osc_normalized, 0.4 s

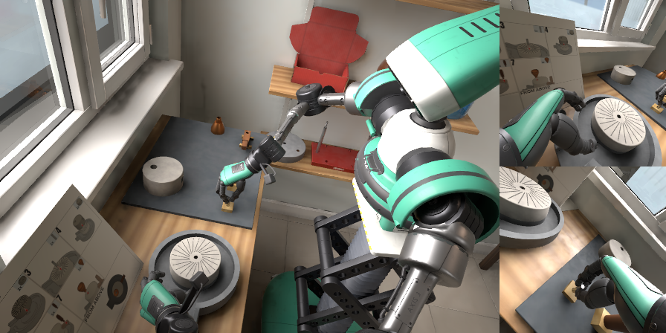R 443 -87 58, 1 0 -100, 99 17 0, 2, tips 15 38 124, 23 55 125, 6 55 125, -10 41 61, -21 40 55. L 542 258 103, -23 -67 -71, -94 34 -1, 65, tips 15 -6 124, 24 -87 125, 7 -86 125, -10 -40 66, -21 -39 59. Base. Camera 454 682 849, -6 -76 -64, -99 -5 14

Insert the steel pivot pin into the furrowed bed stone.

[0.059, 0.238, 0.311, 0.009, -0.015, 0.069, 1.00, 0.000, 0.000, 0.000, 0.000, 0.000, 0.000, 0.000, 0.000, 0.000, 0.000, 0.000, 0.000, 0.000, 0.000, 0.000, 0.000, 0.000, 0.000, 0.000, 0.000, 0.000, -0.36, 0.000, 0.000, 0.000, 0.000, 0.000, 0.000, 0.000, 0.000, 0.000, 0.000, 0.000, 0.000, 0.000, 0.000, 0.000, 0.000, 0.000, 0.000]
